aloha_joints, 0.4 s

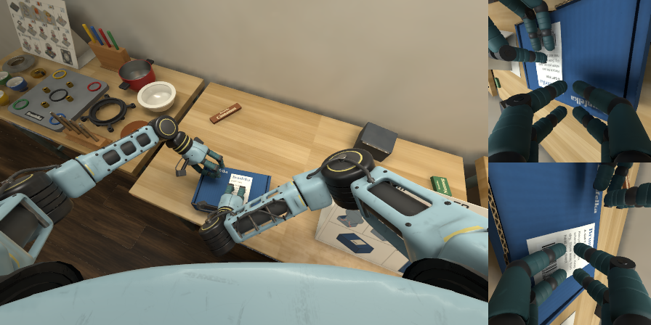R joints 55 -1 -119 93 13 -98 129, 361 23 95, 70 -16 -69, 67 -16 72, 8, tips 18 -12 131, 19 13 131, -19 12 131, -19 -12 131. L joints 43 37 -66 77 97 -66 -85, 440 89 114, -20 -61 -77, 23 73 -64, 5, tips 18 11 131, 19 -11 131, -19 -11 131, -19 11 131. Torso joints 875. Base. Head 0 60. Camera 118 1 738, 49 -1 -87, -1 -100 0
[0.744, 0.643, -1.158, 1.352, 1.691, -1.153, -1.476, 0.05, 0.018, 0.011, 0.131, 0.019, -0.011, 0.131, -0.019, -0.011, 0.131, -0.019, 0.011, 0.131, 0.954, -0.011, -2.081, 1.631, 0.227, -1.705, 2.252, 0.07, 0.018, -0.012, 0.131, 0.019, 0.013, 0.131, -0.019, 0.012, 0.131, -0.019, -0.012, 0.131, 0.875, 0.000, 0.000, 0.000, -0.008, 1.055]

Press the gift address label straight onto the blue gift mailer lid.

[0.702, 0.626, -1.158, 1.281, 1.696, -1.135, -1.562, 0.05, 0.018, 0.011, 0.131, 0.019, -0.011, 0.131, -0.019, -0.011, 0.131, -0.019, 0.012, 0.131, 0.971, -0.008, -2.087, 1.611, 0.241, -1.673, 2.249, 0.13, 0.018, -0.019, 0.133, 0.019, 0.013, 0.131, -0.019, 0.013, 0.131, -0.019, -0.017, 0.133, 0.875, 0.000, 0.000, 0.000, -0.009, 1.055]
